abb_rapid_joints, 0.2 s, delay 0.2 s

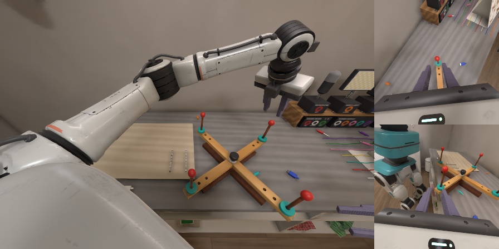R joints 73 56 -83 68 145 -94 77, 442 -232 146, -33 82 -47, 93 37 0, 35. L joints 96 12 -76 69 71 -82 -142, 650 15 266, 48 -15 -87, -31 -95 0, 38. Torso joints 349. Base. Head 36 40. Camera 139 49 527, 62 44 -64, 58 -81 0
T_ROB_R: MoveAbsJ [73.3,55.6,-82.9,67.7,144.7,-94.1,76.9], vmax, fine, tool0;
T_ROB_R: g_MoveTo 34.5;
T_ROB_L: MoveAbsJ [95.7,12.0,-76.3,68.7,71.3,-82.3,-142.4], vmax, fine, tool0;
T_ROB_L: g_MoveTo 37.8;
Set_torso [348.5];
Set_base [0.0,0.0,0.0];
Set_head [35.5,40.1];

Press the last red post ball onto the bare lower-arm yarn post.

T_ROB_R: MoveAbsJ [73.3,55.9,-82.5,65.4,144.3,-96.5,75.7], vmax, fine, tool0;
Set_base [0.1,0.0,0.0];
